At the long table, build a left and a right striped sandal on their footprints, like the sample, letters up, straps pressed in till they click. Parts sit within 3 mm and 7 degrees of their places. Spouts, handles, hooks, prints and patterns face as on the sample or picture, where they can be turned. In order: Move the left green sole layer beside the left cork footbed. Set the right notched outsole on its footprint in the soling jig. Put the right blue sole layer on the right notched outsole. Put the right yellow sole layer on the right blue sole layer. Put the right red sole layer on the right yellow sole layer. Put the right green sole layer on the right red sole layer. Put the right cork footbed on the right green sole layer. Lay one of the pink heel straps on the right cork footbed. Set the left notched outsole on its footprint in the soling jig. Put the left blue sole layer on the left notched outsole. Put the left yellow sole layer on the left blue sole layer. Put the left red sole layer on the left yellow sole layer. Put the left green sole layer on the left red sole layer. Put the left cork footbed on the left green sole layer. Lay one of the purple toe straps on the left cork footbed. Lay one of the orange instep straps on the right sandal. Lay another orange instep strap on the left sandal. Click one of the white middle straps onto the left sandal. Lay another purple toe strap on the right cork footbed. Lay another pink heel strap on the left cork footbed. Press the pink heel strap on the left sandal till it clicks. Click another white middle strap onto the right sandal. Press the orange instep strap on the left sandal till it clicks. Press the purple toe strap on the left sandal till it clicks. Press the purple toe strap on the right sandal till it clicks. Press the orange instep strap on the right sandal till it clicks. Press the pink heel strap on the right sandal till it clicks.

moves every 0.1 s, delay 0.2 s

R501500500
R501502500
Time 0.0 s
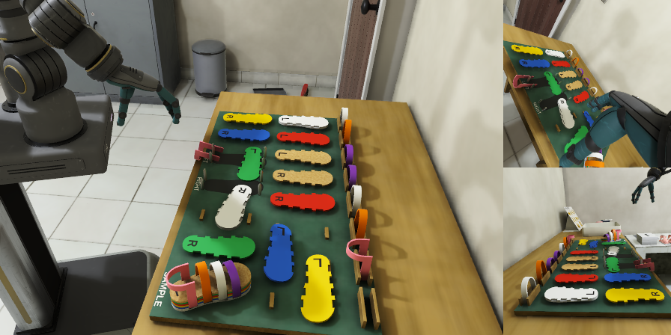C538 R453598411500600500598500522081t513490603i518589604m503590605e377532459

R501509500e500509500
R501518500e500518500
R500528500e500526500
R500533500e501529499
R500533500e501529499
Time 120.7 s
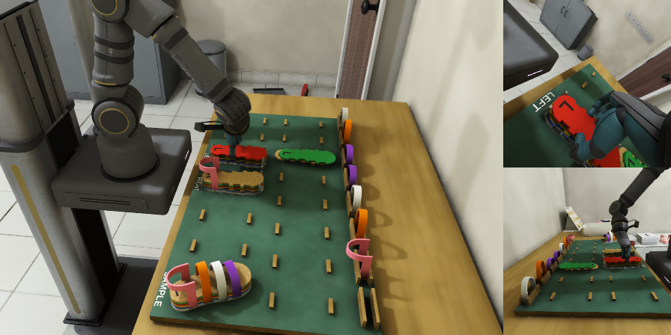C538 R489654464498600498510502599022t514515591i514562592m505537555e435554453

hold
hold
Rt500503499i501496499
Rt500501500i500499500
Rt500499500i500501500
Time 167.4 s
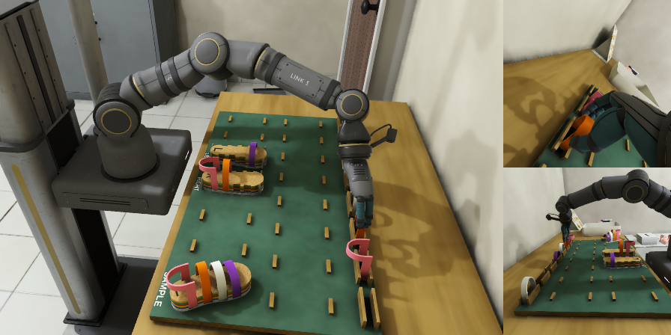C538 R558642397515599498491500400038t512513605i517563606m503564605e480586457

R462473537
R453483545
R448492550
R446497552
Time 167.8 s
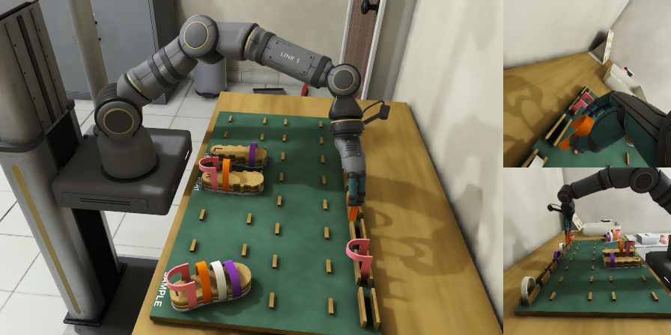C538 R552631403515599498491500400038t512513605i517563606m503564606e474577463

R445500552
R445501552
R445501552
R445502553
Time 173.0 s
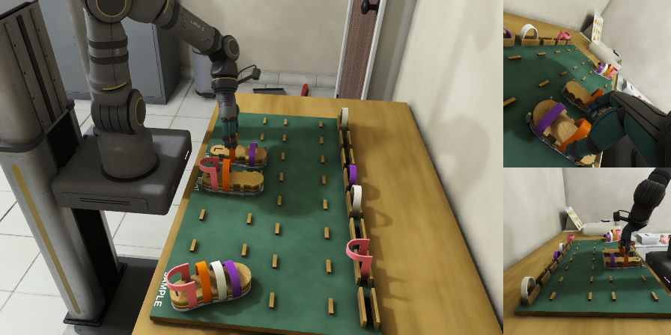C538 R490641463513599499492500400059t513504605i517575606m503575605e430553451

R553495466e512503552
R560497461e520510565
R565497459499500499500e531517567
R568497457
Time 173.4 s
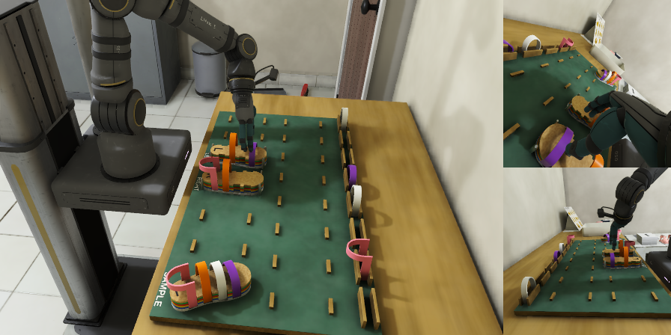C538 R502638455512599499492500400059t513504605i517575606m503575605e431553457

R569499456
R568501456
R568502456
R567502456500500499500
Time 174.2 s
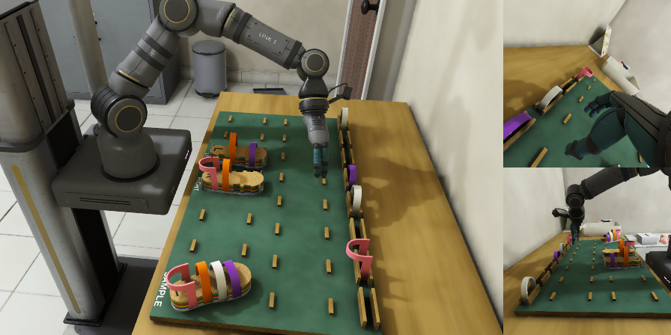C538 R543637430513599498491499400059t513504605i517575606m503575605e461570477

R536505476
R523504485
hold
R505501496
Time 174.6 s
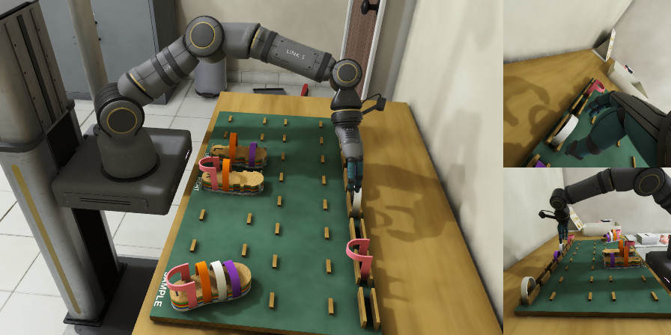C538 R558638420513599498491499400059t513504605i517575606m503575605e476581469

hold
hold
hold
R500505499500500499500
R500511499
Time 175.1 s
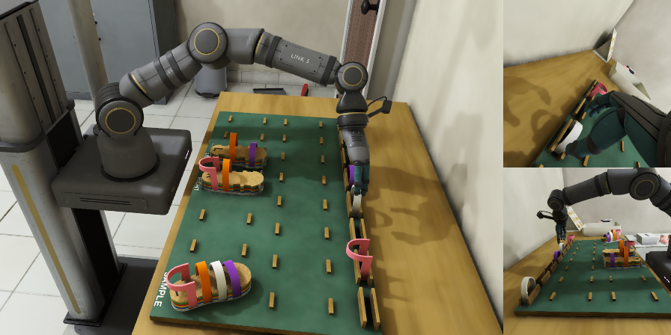C538 R560639419513599498491499400059t513504605i517575606m503575605e478584467

R500519499
R500524499
R500522499
R500517499
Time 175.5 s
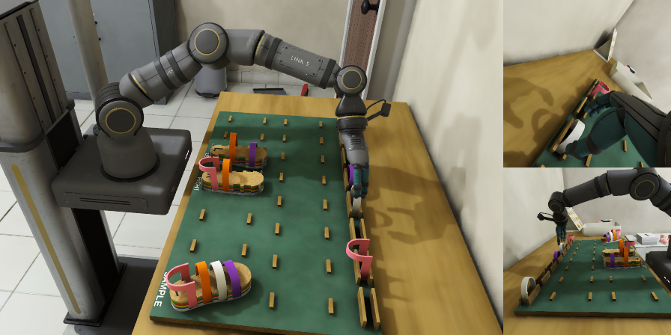C538 R560642419514599498491499400059t513504605i517575606m503575605e479585468

hold
R499505499
hold
hold
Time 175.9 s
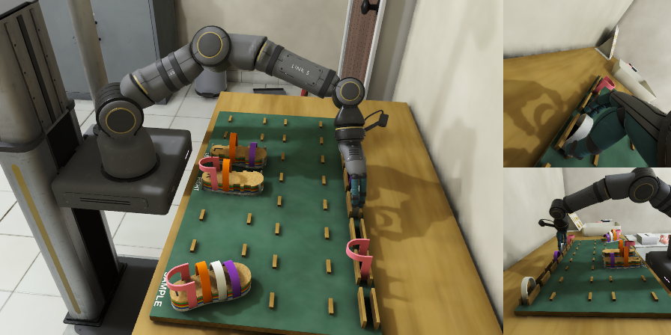C538 R560648419514599498491499400059t513504605i517575606m503575605e479587468

R500500500
hold
Rt500501499m500497500
Rt500503499i500494499m500495500
Rt500504500i500493500
Rt500506500i500497499m500495500
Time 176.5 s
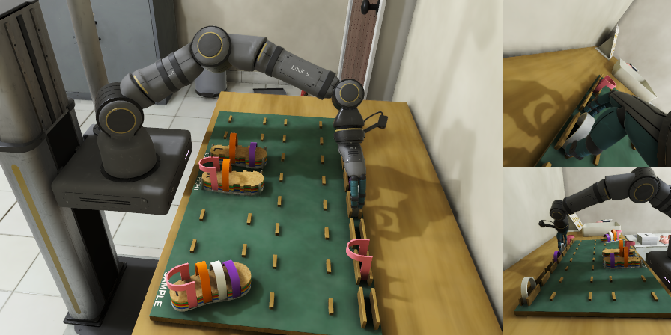C538 R560648419514599498491499400058t513504605i517575606m503574605e479587468

Rt500503500m500499500
Rt500502500i501500500
Ri500499500
Rt500502500i500498500m500499500
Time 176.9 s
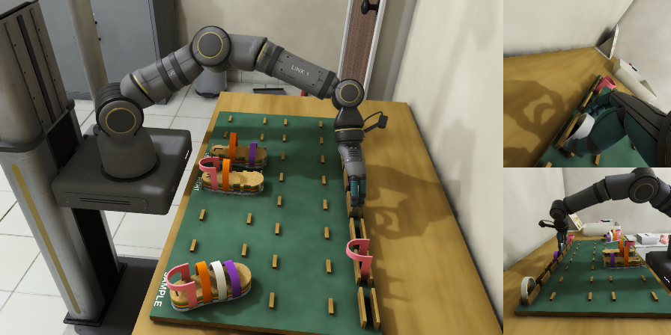C538 R560648419514599498491499400048t513509604i517570605m503569605e479587468

R500499499
R500496499
R500491499
R500482500i500499500m500499500
R498474500
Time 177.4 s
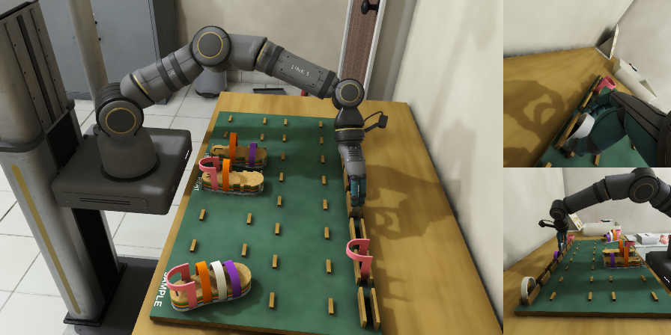C538 R560647419514599498491499400047t513510604i518569605m503569605e479586468

R492465505
R484459511
R470462521
R457470529
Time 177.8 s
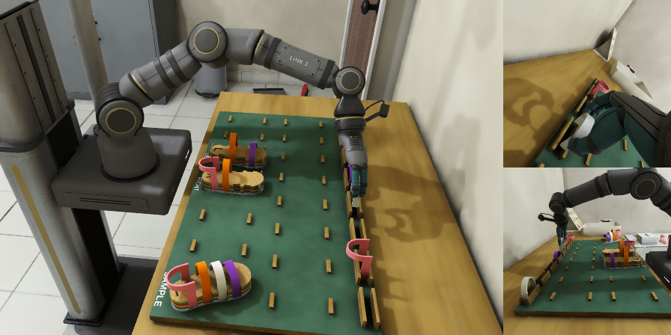C538 R558638420514599498491499400047t513510604i518569605m503569605e476582469

R447482535
R442491539
R440498540
R439500541501500501500
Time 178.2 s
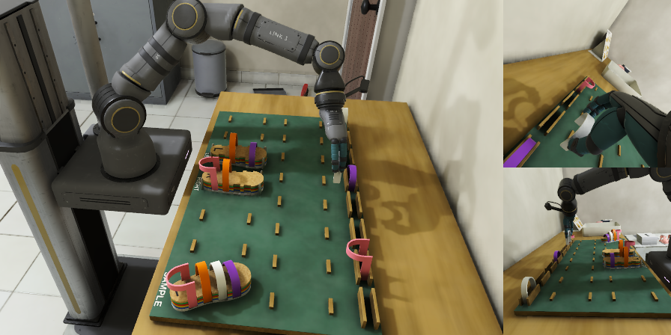C538 R547630428515599498491499400047t513510604i518569605m503569605e466572474

R438501541
R439501541
R439502541
R439502540
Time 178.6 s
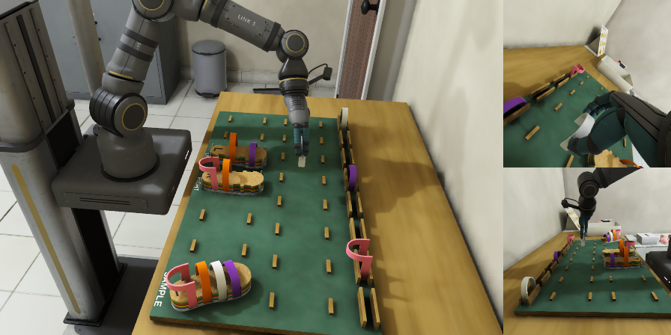C538 R528630441515599498491500400047t513510604i518569605m503569605e448561476

R440504540
R442508539
R449515534
R459521527
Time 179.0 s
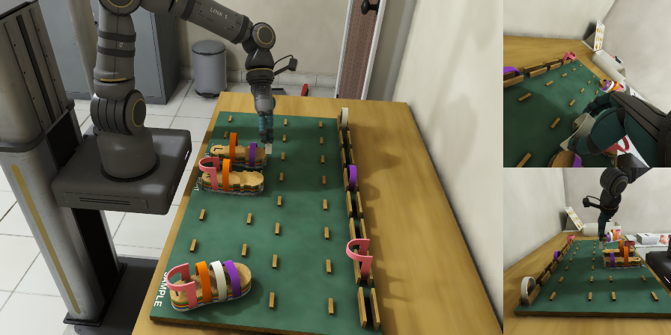C538 R509631454515599499491500400047t513510604i518569605m503569605e434554464

R472522517
R484520510
R493514504
hold
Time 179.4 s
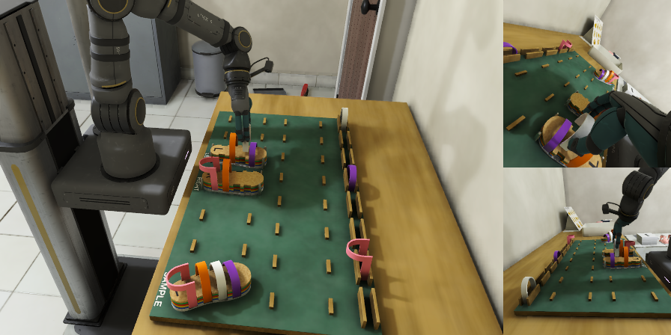C538 R497637462515599498491500400047t513510604i518569605m503569605e431553455

hold
hold
hold
R500501500500500501500
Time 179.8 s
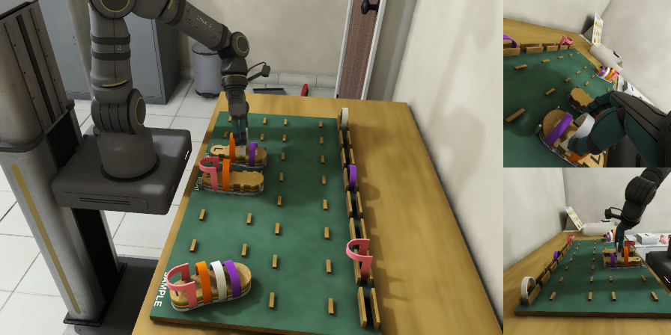C538 R496639463514599499491500400047t513510604i518569605m503569605e431553456

R500503500499500501500
R500506500
R501510499499500501500
R501515499
R501518499
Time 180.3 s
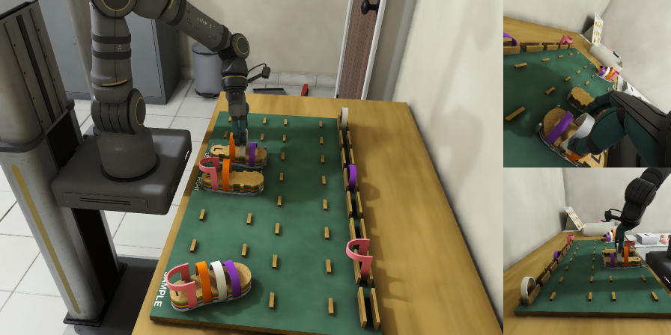C538 R496641463513599498491499400047t513510604i518569605m503569605e431553459

R500517499
R500513499
hold
hold
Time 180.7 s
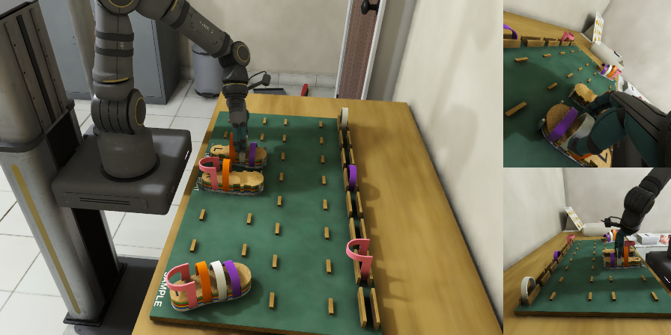C538 R496646463513599497491498400047t513510604i518569605m503569605e432554464

hold
hold
Rt500504500i500497500m500498500
Rt500514499i500491500m500495500
Rt501525495i500484498m500491498
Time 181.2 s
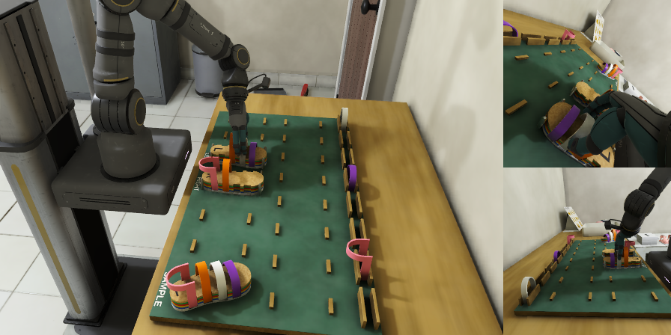C538 R496647463513599497491499400047t513510604i518569605m503569605e432554465

Rt502531492i499481496m500488497
R501501500i499481496
R501503500t502531491i499479495m501487497
R501506500
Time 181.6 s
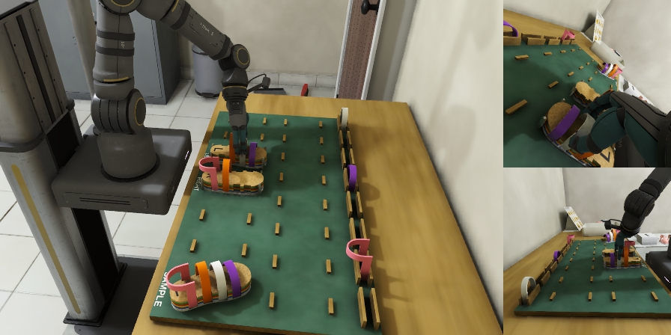C538 R496647463513599497491499400042t513513604i518566605m503568605e432554466

R501509500
R501512500m500487497
R500514500
R500516500
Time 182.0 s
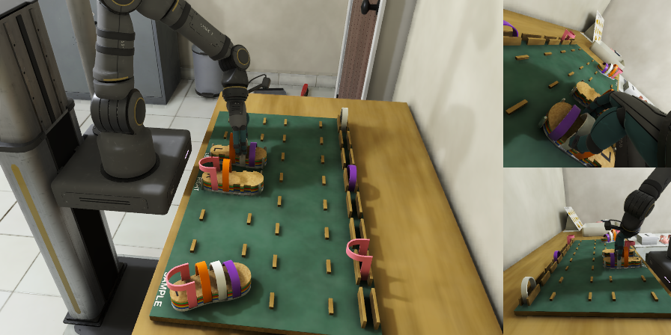C538 R496647463513599497491498400042t513513604i517566605m504568605e432554467

hold
hold
R502500500500500500500
hold
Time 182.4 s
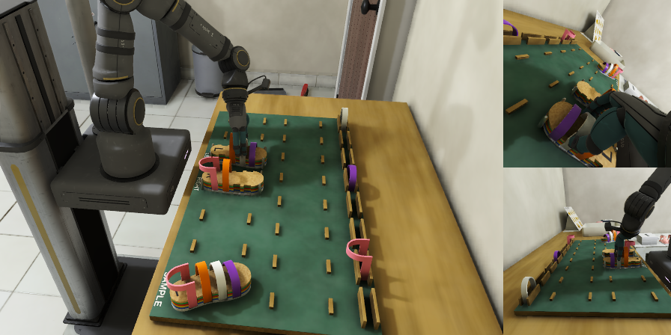C538 R496648463514599497491498400042t514512604i518566605m503567604e432554468

hold
hold
hold
R501501499
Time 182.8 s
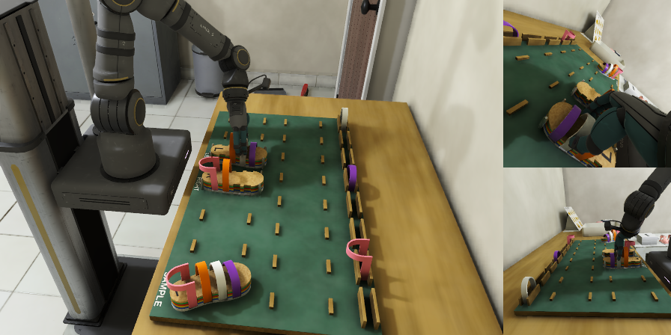C538 R496647463514599497491498400042t513512604i517566605m503567605e432555467

hold
R500500499
R500499499t502526494i500484497m500490498
Rt501510499i500494500m500496500
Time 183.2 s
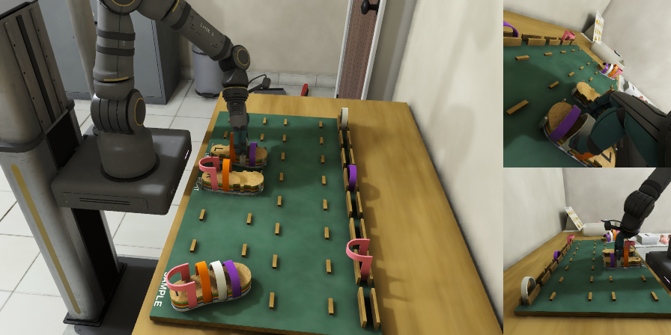C538 R496647463514599497491498400042t513512604i517566605m503567605e432554467

Rt500499500i500501500m500501500
Rt500499500i500501500m500501500
Rt500499500i500502500m500502500
Rt500499500i500502500m500502500
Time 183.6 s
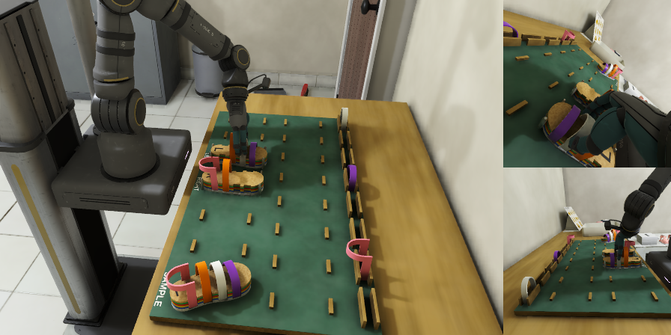C538 R496647463514599497491498400044t513511604i517567605m503568605e432554466

Rt500495500i500505500m500505500
Rt500489500i500510500m500510500
Rt500491500i500507500m501507500
Rt500496500i500504500
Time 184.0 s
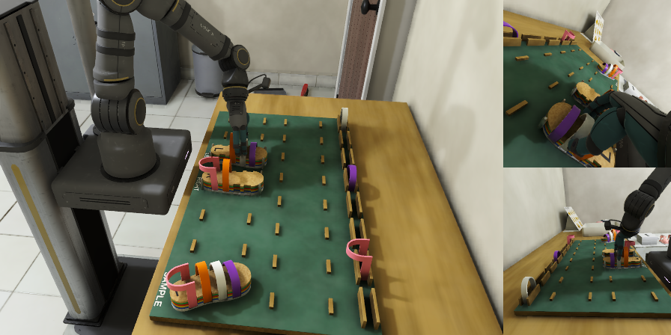C538 R496647463514599497491498400052t513507604i517571605m503572605e432554466

hold
R501497499
R501494499
R505488498
R510484496
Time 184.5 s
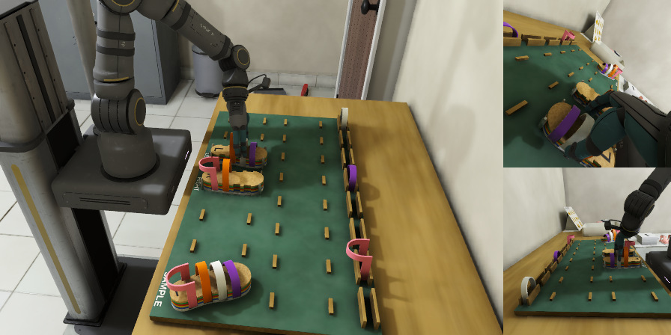C538 R496647463514599497491498400064t513501604i518577605m504578605e432554466

R523484492
R536488487
R551493483
R561496479
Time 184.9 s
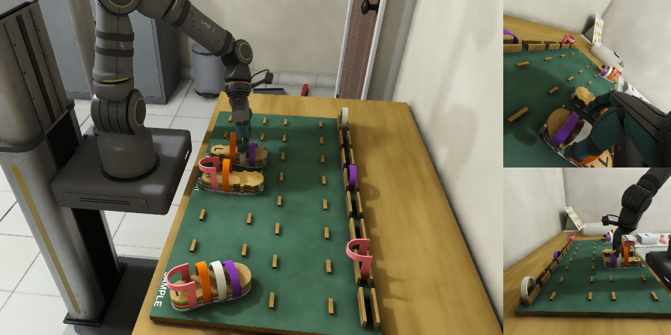C538 R499643462513599497491498400064t513501604i518577605m504578605e432554464

R568498477
R571500475
R573501475
R574501474501499500500
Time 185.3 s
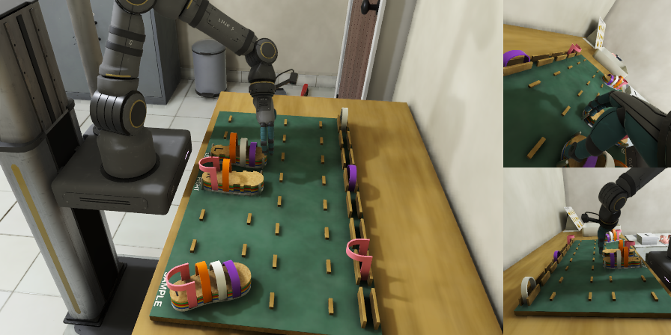C538 R515641457513599497491498400064t513501604i518577605m504578605e440559477

R574501474
R573501474
R568501476
R561502479501500499500
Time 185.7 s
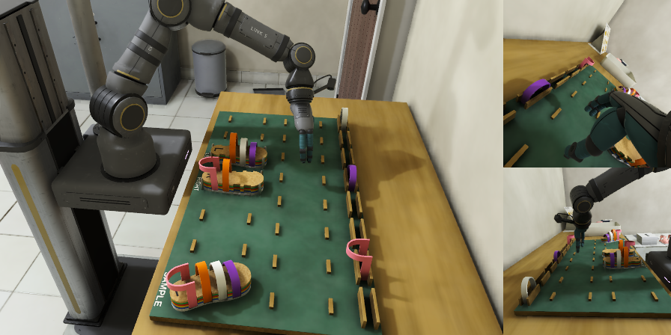C538 R540641448512599497491498400064t513501604i518577605m504578605e462573482

R547503483
R533504488
R519503493
hold
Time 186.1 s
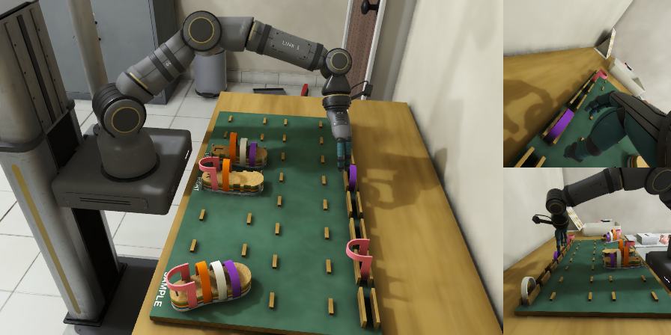C538 R559641442512599498491499400064t513501604i518577605m504578605e476585476

hold
hold
hold
hold
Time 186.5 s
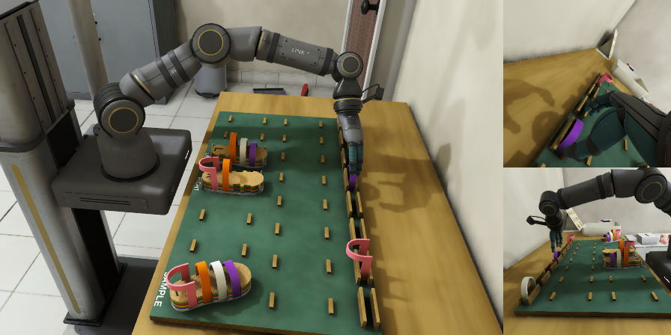C538 R562642441513599498491499400064t513501604i518577605m504578605e478587474

R500504499
R500508499500499499500
R500515499
R500518499
R500518499
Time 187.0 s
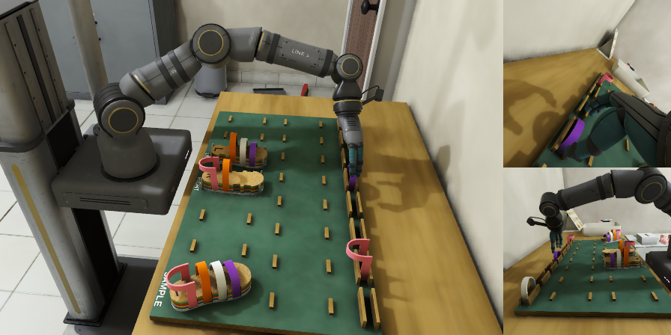C538 R562644441514599498492499400064t513501604i518577605m504578605e478587475

R500514499
hold
R500504500
hold
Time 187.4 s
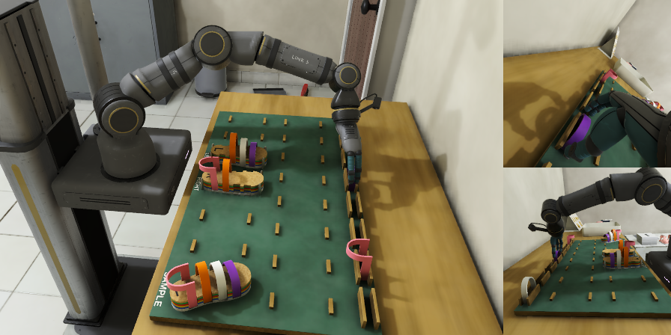C538 R562649441514599498492499400064t513501604i518577605m504578605e478588475

hold
hold
Rt500504500i500497500m500497500
Rt500506500i500495500m500495500
Ri500495500
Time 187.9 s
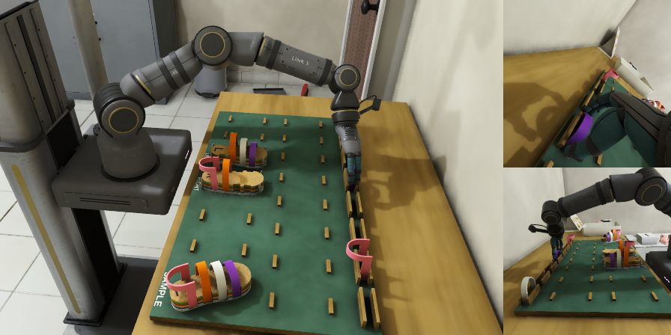C538 R562649441514599498492499400064t513501604i518577605m504578605e478589476

Rt500505500i500496500m500495500
Rt500502500i500499500m500499500
Rt500502500i500498500m500498500
Ri500499500m500499500
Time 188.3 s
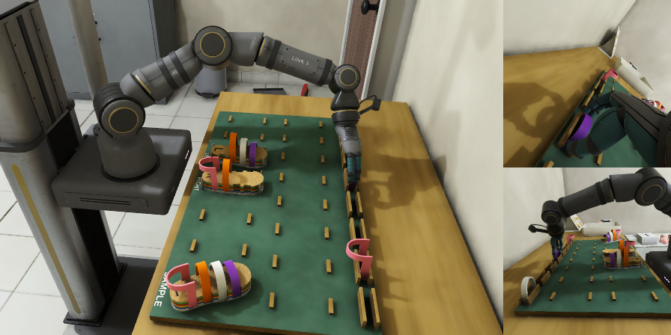C538 R562649441514599498492499400053t513507604i517572605m504572605e478589476

hold
R499499499t500502500i500499500
R499496499
R499491499
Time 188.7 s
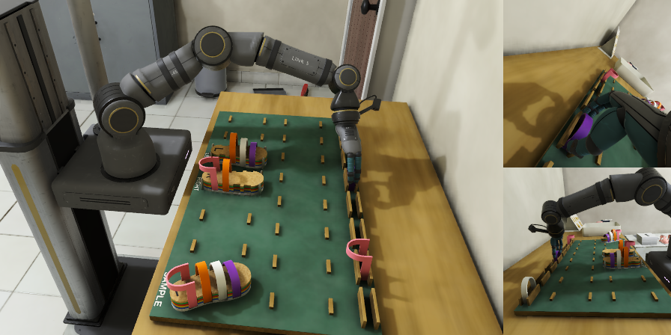C538 R562649441514599498492499400052t513507604i517571605m504572605e478589476

R499483499
R496475499
R484472498
R469472497
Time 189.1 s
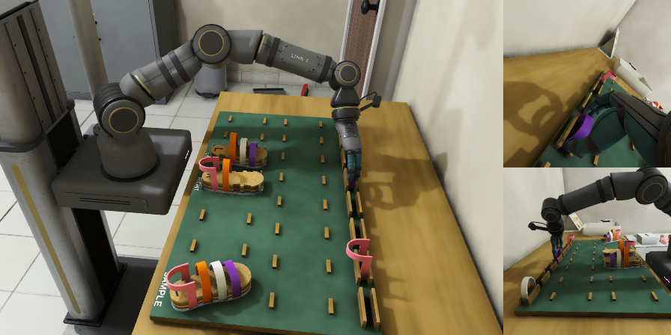C538 R562646441514599498492499400051t513507604i517571605m504572605e478588475

R451479495500501500500
R439486494
R431494493
R428498493
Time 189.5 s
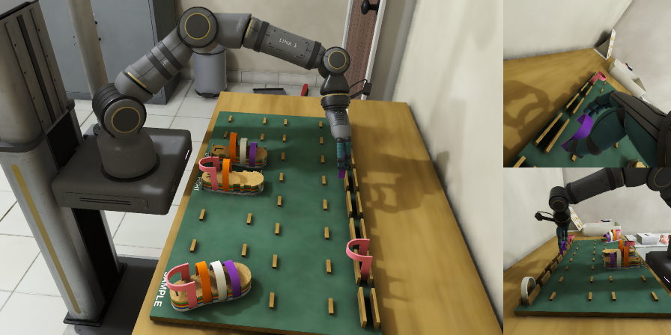C538 R552638440515599498492499400051t513507604i517571605m504572605e471579477

R426500492
R426501492
R426502493
R428503493501500501500
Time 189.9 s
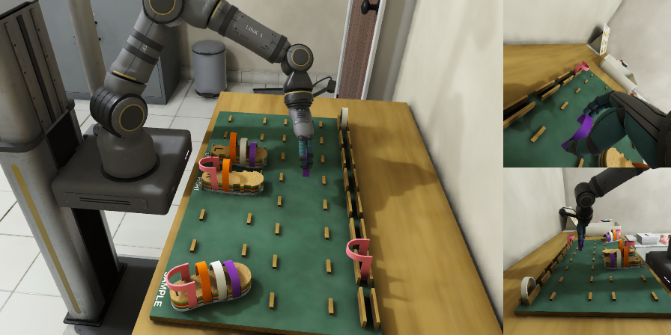C538 R531637438515599498491499400051t513507604i517571605m504572605e453564477

R433506494
R443509494501500502500
R458511495
R473510497
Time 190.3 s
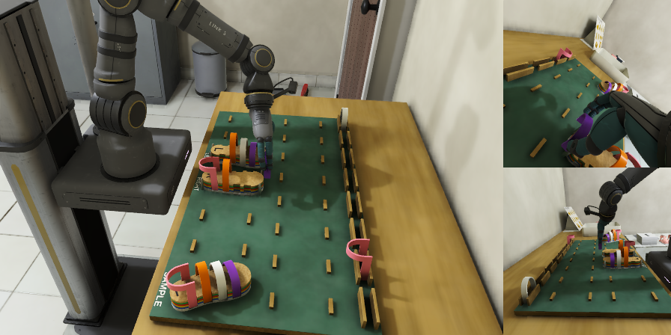C538 R509638436515599499491500400051t513507604i517571605m504572605e435554462

hold
R494503499
hold
hold
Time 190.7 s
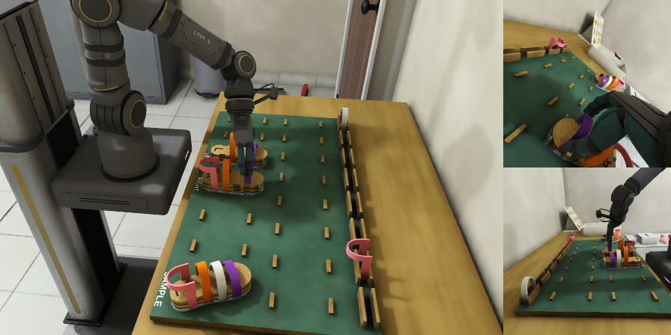C538 R500641435514599499491500400051t513507604i517571605m504572605e429553446

hold
R501501500499499500500
R501503500499498500500t499502500
R501507500
R501510499
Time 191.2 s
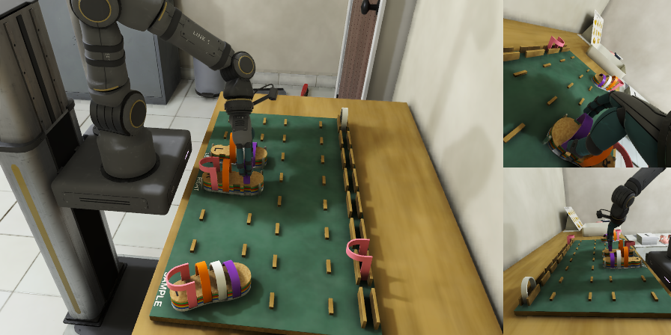C538 R500641435514599498492500400051t513507604i517571605m504572605e428553446

R501515499t500502500
R500518499
R500517499i500499500
R500513499
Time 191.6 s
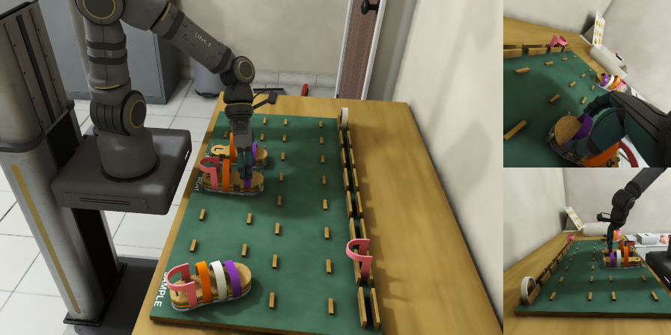C538 R500644435514599498493499400051t512507604i517571605m504572605e430553449

R501508499t501502500
hold
hold
hold
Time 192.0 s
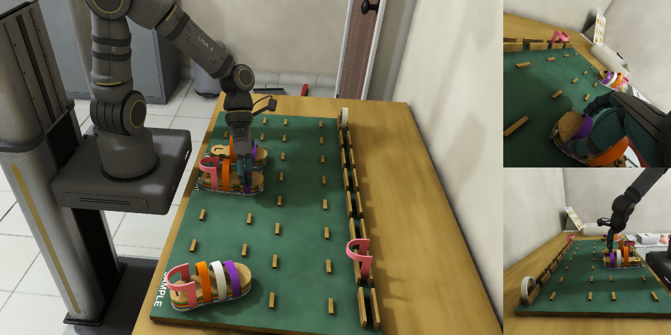C538 R500648435514599498493499400051t513507604i517571605m504572605e432553455

R500500500
hold
Rt500501500
hold
